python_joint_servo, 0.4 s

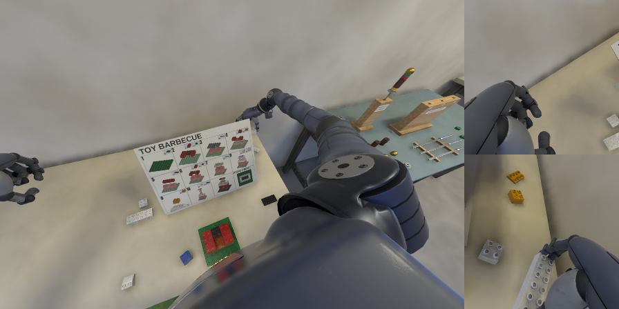R joints 40 58 -41 56 102 -60 -65, 567 -488 66, -1 1 -100, 74 67 0, 90, tips 15 -7 124, 24 98 125, 6 98 125, -10 42 56, -22 41 52. L joints 61 54 -40 123 62 -93 40, 506 221 328, -1 0 -100, -97 22 1, 12, tips 18 -28 106, 17 -66 108, 6 -44 74, -10 -40 66, -22 -39 59. Torso joints 700. Base. Head -37 53. Camera 118 -43 663, 48 -36 -80, -60 -80 0
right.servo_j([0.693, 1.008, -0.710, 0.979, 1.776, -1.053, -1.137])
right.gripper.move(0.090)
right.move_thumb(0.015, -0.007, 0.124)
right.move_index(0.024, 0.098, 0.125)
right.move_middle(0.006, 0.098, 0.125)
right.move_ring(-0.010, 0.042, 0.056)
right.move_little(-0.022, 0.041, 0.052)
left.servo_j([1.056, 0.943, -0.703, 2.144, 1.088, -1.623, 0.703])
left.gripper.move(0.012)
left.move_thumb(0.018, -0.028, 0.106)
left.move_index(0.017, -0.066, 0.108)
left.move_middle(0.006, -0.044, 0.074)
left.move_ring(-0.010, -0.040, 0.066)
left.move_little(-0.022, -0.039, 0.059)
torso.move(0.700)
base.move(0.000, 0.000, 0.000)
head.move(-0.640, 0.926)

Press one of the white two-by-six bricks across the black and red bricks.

right.servo_j([0.698, 1.004, -0.715, 0.975, 1.766, -1.052, -1.135])
right.gripper.move(0.075)
right.move_thumb(0.016, 0.029, 0.125)
right.move_index(0.023, 0.079, 0.126)
right.move_middle(0.006, 0.082, 0.124)
right.move_ring(-0.011, 0.042, 0.056)
right.move_little(-0.021, 0.041, 0.052)
left.servo_j([1.054, 0.939, -0.707, 2.129, 1.084, -1.616, 0.693])
left.move_thumb(0.018, -0.029, 0.105)
left.move_little(-0.021, -0.039, 0.059)
base.move(-0.087, 0.005, -0.113)
head.move(-0.638, 0.925)
